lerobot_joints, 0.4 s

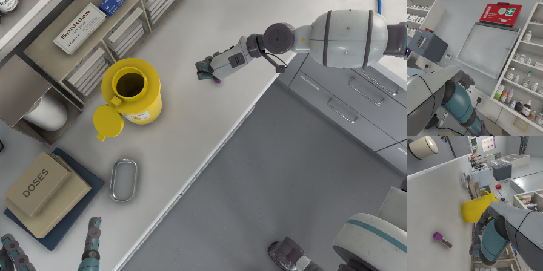R joints -11 108 31 109 -24 18 69, 760 -351 95, 69 8 -72, 12 97 23, 0, tips 24 44 134, 27 71 135, 9 54 90. L joints 109 52 -36 140 28 -98 116, 649 194 480, 84 -44 -32, -54 -74 -40, 119, tips 21 13 152, 30 -130 154, 6 -130 154. Torso joints 367. Camera 458 -1 1153, 15 -16 -98, -77 -64 -1
{"right_j1.pos": -11.3, "right_j2.pos": 108.1, "right_j3.pos": 30.7, "right_j4.pos": 109.3, "right_j5.pos": -23.6, "right_j6.pos": 17.8, "right_j7.pos": 68.6, "right_grip.pos": 0, "right_thumb_x.pos": 24.2, "right_thumb_y.pos": 44.0, "right_thumb_z.pos": 133.5, "right_index_x.pos": 27.1, "right_index_y.pos": 71.3, "right_index_z.pos": 135.3, "right_middle_x.pos": 8.7, "right_middle_y.pos": 54.3, "right_middle_z.pos": 89.5, "left_j1.pos": 109.3, "left_j2.pos": 52.4, "left_j3.pos": -35.7, "left_j4.pos": 140.1, "left_j5.pos": 27.7, "left_j6.pos": -97.9, "left_j7.pos": 115.6, "left_grip.pos": 100, "left_thumb_x.pos": 21.3, "left_thumb_y.pos": 13.5, "left_thumb_z.pos": 151.9, "left_index_x.pos": 29.9, "left_index_y.pos": -129.6, "left_index_z.pos": 153.6, "left_middle_x.pos": 5.8, "left_middle_y.pos": -130.1, "left_middle_z.pos": 154.5, "t1.pos": 366.8}

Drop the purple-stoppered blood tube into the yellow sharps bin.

{"right_j1.pos": -12.1, "right_j2.pos": 111.2, "right_j3.pos": 27.1, "right_j4.pos": 108.3, "right_j5.pos": -26.4, "right_j6.pos": 19.5, "right_j7.pos": 66.5, "right_grip.pos": 14, "right_thumb_x.pos": 24.2, "right_thumb_y.pos": 32.0, "right_thumb_z.pos": 133.7, "right_index_x.pos": 25.1, "right_index_y.pos": 84.3, "right_index_z.pos": 135.3, "right_middle_x.pos": 8.7, "right_middle_y.pos": 54.4, "right_middle_z.pos": 93.1, "left_j1.pos": 109.3, "left_j2.pos": 52.4, "left_j3.pos": -35.7, "left_j4.pos": 140.1, "left_j5.pos": 27.7, "left_j6.pos": -97.9, "left_j7.pos": 115.6, "left_grip.pos": 100, "left_thumb_x.pos": 21.3, "left_thumb_y.pos": 13.5, "left_thumb_z.pos": 151.9, "left_index_x.pos": 29.9, "left_index_y.pos": -129.5, "left_index_z.pos": 153.6, "left_middle_x.pos": 5.8, "left_middle_y.pos": -130.1, "left_middle_z.pos": 154.5, "t1.pos": 366.8}
